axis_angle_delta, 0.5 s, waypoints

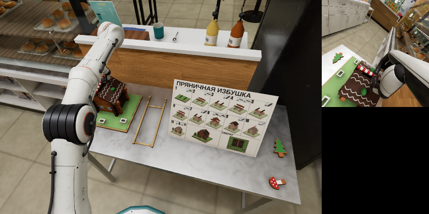R 768 62 204, -1 0 -100, 29 96 -1, 0, tips 25 53 155, 26 79 157, 9 64 89, -14 61 79, -31 59 72. Base. Camera 96 -279 837, 60 5 -80, -3 -100 -9

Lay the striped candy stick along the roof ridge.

position: -0.2 0.0 -0.5; rotation: 0.92 -0.05 0.39 0.5; thumb: 0.1 0.5 -0.3; index: 0.1 -0.5 -0.3; middle: 0.0 -0.1 0.0; ring: 0.0 0.0 0.0; little: 0.1 0.0 0.1
base: 0.0 0.0 0.0
